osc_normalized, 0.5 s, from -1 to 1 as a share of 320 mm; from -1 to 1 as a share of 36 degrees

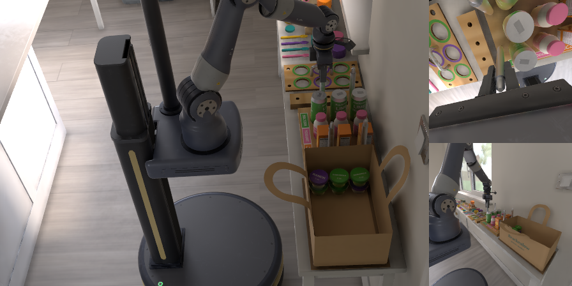R 456 190 179, 0 0 -100, 0 -100 0, 17. Base. Camera 257 -1338 1468, -9 69 -72, 99 2 -11

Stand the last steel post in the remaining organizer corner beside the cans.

[-0.001, -0.001, -0.056, 0.000, 0.000, 0.000, 0.83, 0.000, 0.000, 0.000]
